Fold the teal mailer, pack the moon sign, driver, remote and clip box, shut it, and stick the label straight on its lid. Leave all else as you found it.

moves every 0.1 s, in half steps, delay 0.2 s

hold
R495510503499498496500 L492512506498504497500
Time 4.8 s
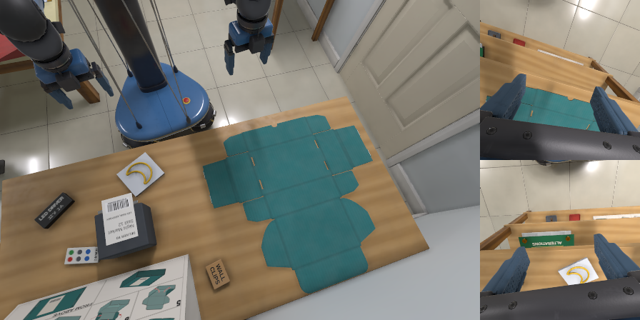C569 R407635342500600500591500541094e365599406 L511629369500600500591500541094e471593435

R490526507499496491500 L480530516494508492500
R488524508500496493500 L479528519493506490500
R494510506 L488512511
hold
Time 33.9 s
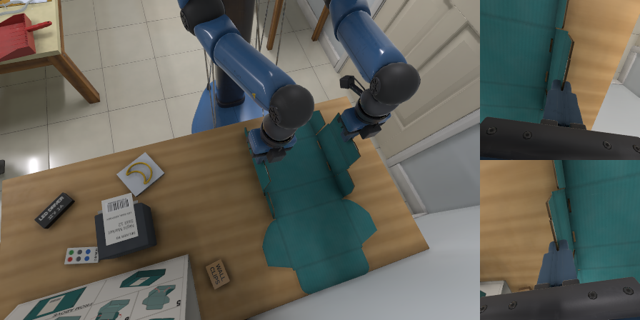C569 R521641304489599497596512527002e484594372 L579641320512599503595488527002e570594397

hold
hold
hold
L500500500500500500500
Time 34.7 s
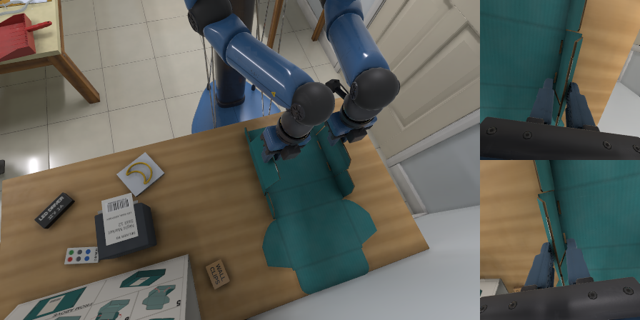C569 R526640305488599497595513527022e487593371 L575640319512599503596487527022e568593396

R476470492505500482500 L524468508495500518500
R485482496503500491500 L515480504496500512500
R496494501
hold
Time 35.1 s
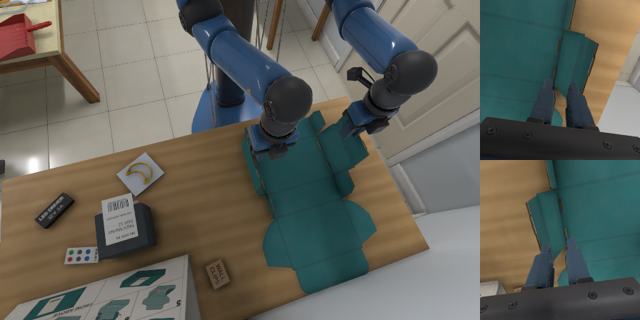C569 R521635303500600499596501527022e483594371 L579634320501600500596499527022e571594397

R500500500500500500500 L500500500
R498500501500498500508 L494502499500500500491
R497502509500484500500 L464516490
R495504518500470500516 L432532481502500499485
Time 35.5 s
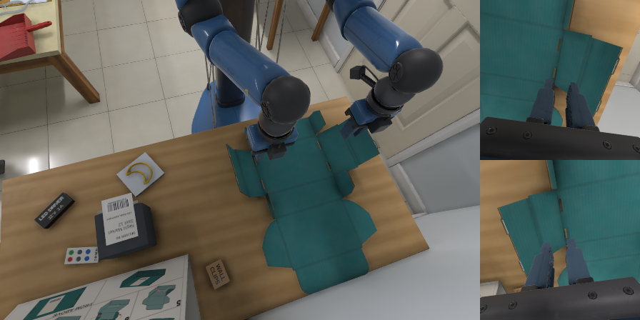C569 R521634303500600500596500527022e483594371 L579634320500600500596500527022e572594398

R493504519500464500500 L416540479
R493504519500464500524 L418544478500500500478
R495504521500464500500 L429554480
R496504519500464500508 L441568484
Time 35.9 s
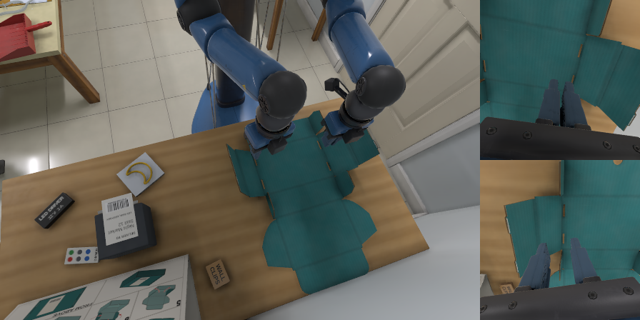C569 R520635307500600500586500551045e481595375 L563643315501600501596499527000e566592394

R496504519500464500500 L456578488
R496506519500464500507 L468584492
R496506519500464500500 L481584496
R495506521500464500507 L491576497
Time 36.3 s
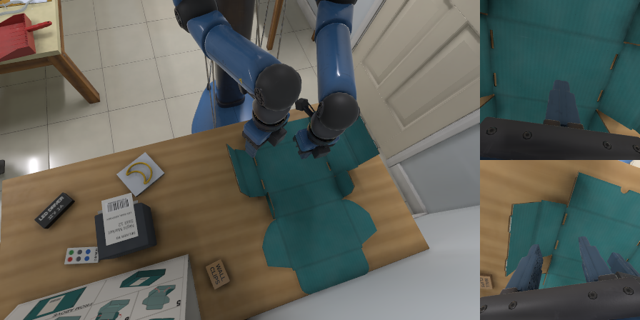C569 R519636311500600500571500570060e480596378 L553658313501600501596499527000e563591391

R495508521500464500500 L497554499
R495510521500464500506 L500530500
R494514523500464500500 L502522506
R494518523500466500505 L502528511
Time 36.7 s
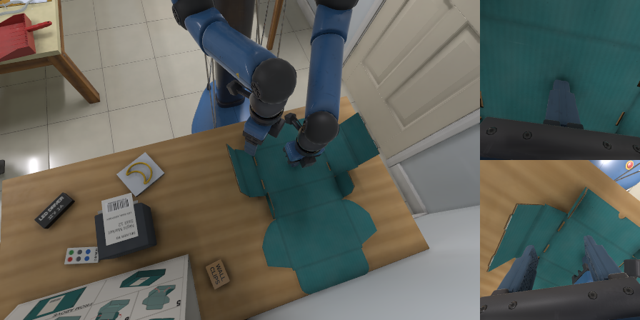C569 R518638315500600500549500587073e478598382 L551672312500600501596499527000e561588387

R495522521501466502500 L502530511
R495522518503464501506
R495524518502464499500
R495522518500464500505
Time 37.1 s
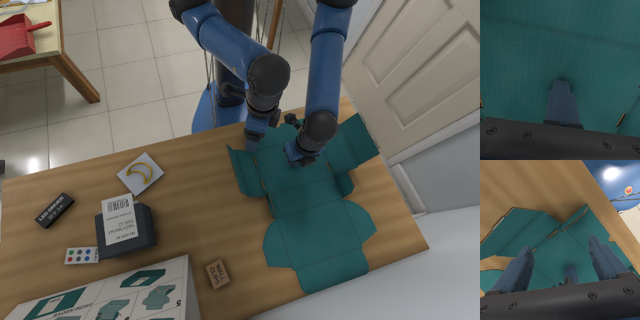C569 R516642322500600500520500598084e474599387 L551672312500600499596500527000e561588387

R495522518500464500500
R495526518500464500504
R495542518500466500500
R497558514500468500500
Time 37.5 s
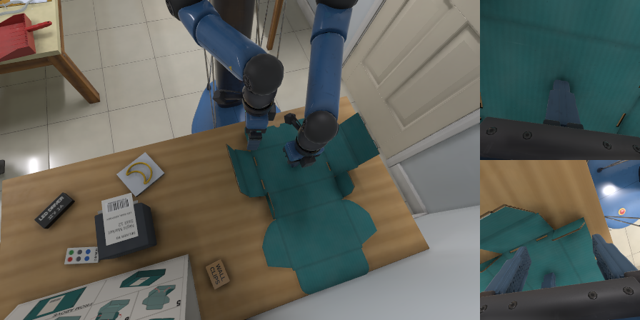C569 R515648327500600500492500600093e472600392 L551672312500600499596500527000e561588387

R498574511501476502500
R499576503500486500500
R502550492502494499500
R505516482
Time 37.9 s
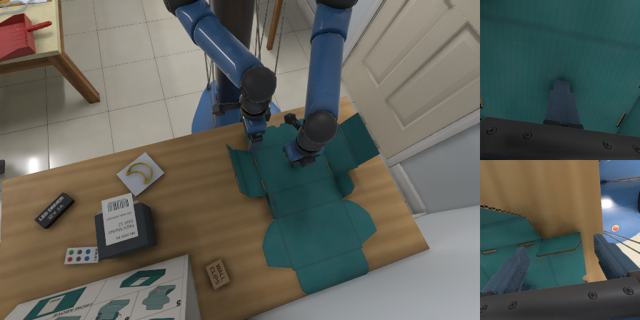C569 R514660330500600500474500597093e470601395 L551672312500600499596500527000e561588387

R507502481500500500500
R506498484
R503492486
R503486486
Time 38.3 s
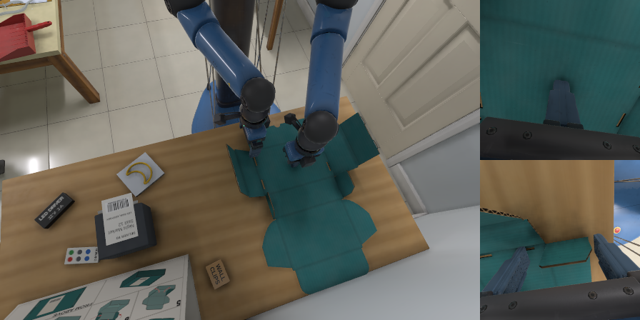C569 R515664327500600500473500596093e471600393 L551672312500600499596500527000e561588387

R505480479
R507476474
R509474467
R512476463499500498496
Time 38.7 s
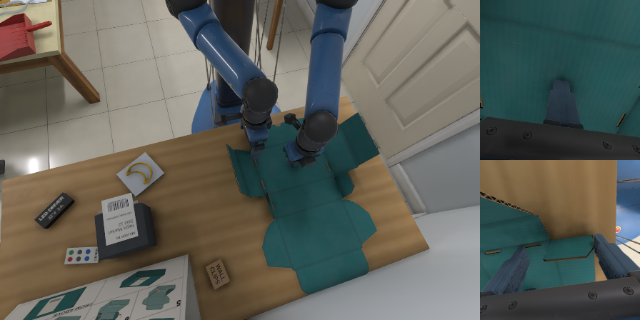C569 R516661325500600500473500596094e472600391 L551672312500600499596500527000e561588387

R513480458
R513484455497500499488
R514488452
R512496453497500499490
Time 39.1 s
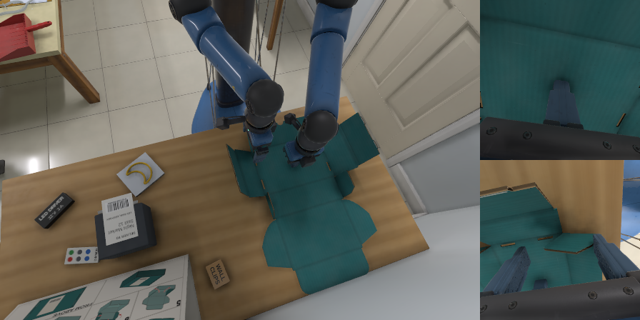C569 R518654318500600501473499596083e476599384 L551672312500600499596500527000e561588387

R512504456
R510512457
R511516459
R510520464
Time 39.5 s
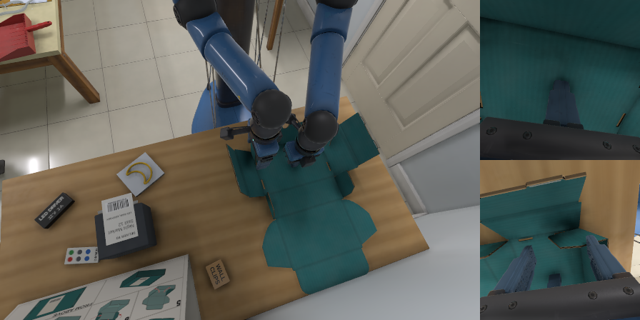C569 R520653311500600501473499596073e479597379 L551672312500600499596500527000e561588387

R507520474
R503520483 L502524511
R502520489 L504490514499500498500
R500520493 L506450520496500498500
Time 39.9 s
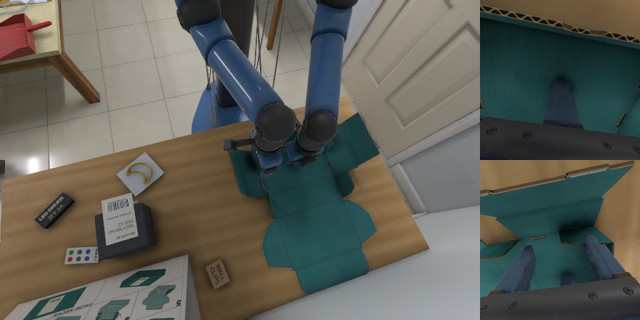C569 R522655305500600501472499596073e482594373 L551672312500600499596500527000e561588387

L506418520489500498500
L505414533488500496500
L502426547488500496500
L501442555489500498500
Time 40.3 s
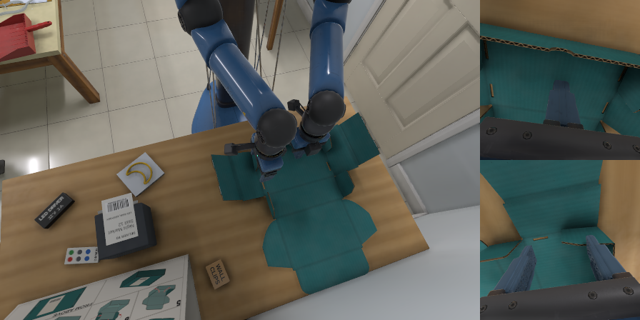C569 R522655303500600502473498596073e482594371 L552657318502600492596500527000e563595401

L495480557491500497500
L490514550
L494526531499500498500
L498524508
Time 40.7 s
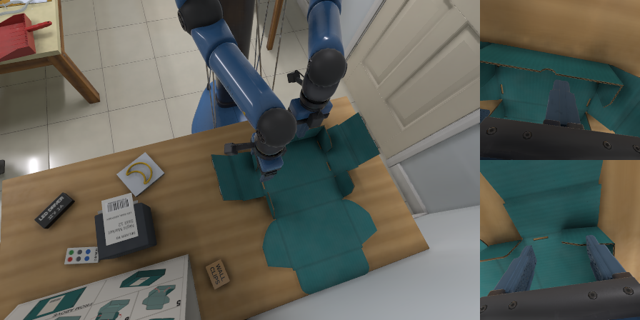C569 R522655303500600502472498596073e482594372 L551651329504599485596500527000e564599413

L499524498
L499526496
hold
L502528496
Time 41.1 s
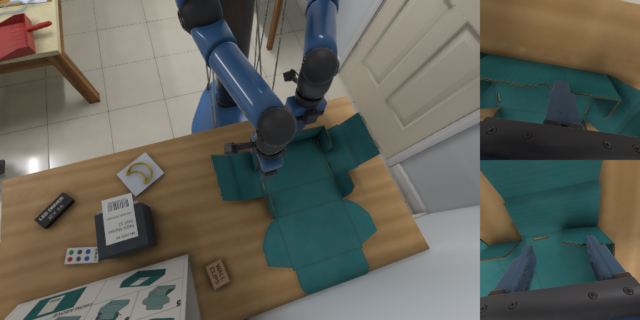C569 R522655303500600501472499596073e482594372 L550654331505599484596500527000e564600418

hold
hold
hold
R499514496498500501511
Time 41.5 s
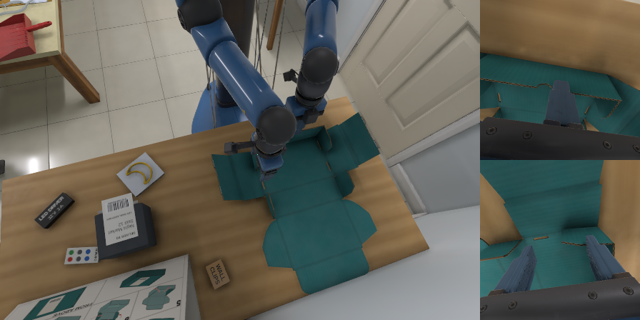C569 R522655303500600500472500596072e482594372 L550654331505599484596500527000e564600418

R507492474497500499500
R514468445494500499517
R522472415491500497500
R527496400491500497517
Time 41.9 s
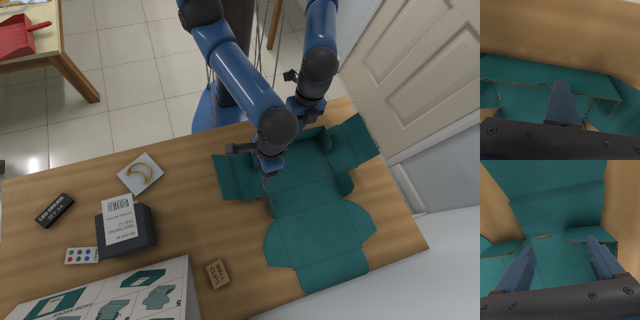C569 R523651298500600499472502596077e484592368 L550654331505599484596500527000e564600418

R526522406492500498500
R521544423492502498500
R512568453
R504578481
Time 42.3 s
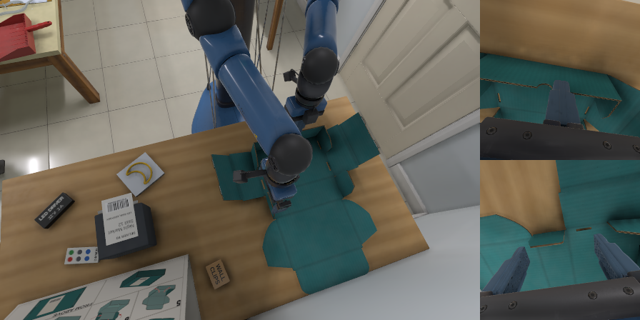C569 R528655280502600492473508596094e491582353 L550654331505599484596500527000e564600418

R498554501
R496522512
R496508512
R497504509
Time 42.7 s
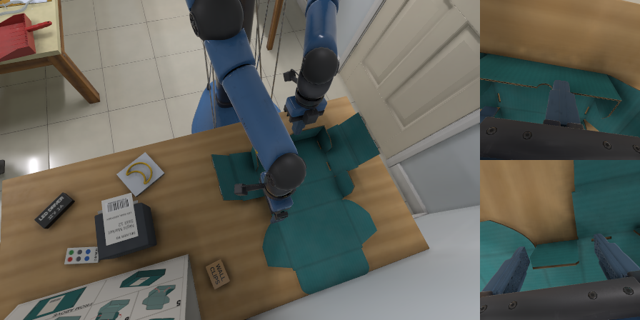C569 R529665280502600491473509596094e492579351 L550654331505599484596500527000e564600418

R497500509
R494494513
R493486519506498501500
R492482524508498502500
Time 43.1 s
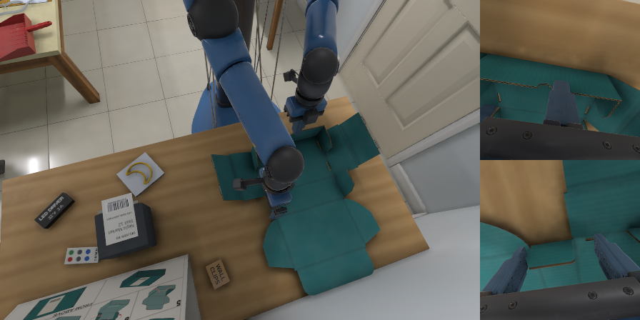C569 R528663281503599490473511596094e491582354 L550654331504599484596500527000e564600418

R491482530509500503500
R489484534509500503496
R487490538512500504500
R488492539512500504488
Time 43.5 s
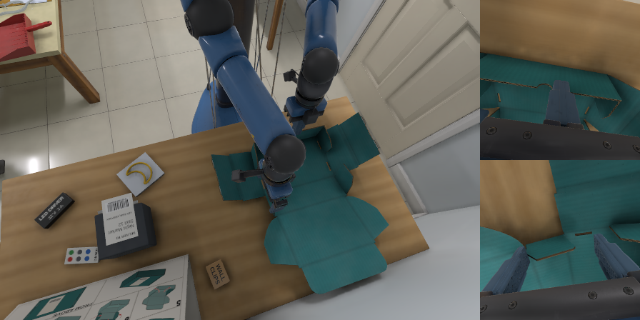C569 R527656286503600492473508596094e488587360 L550654331504599484596500527000e564600418

R488496539512500504500
R488504539512500504479
R488510537
R488516537
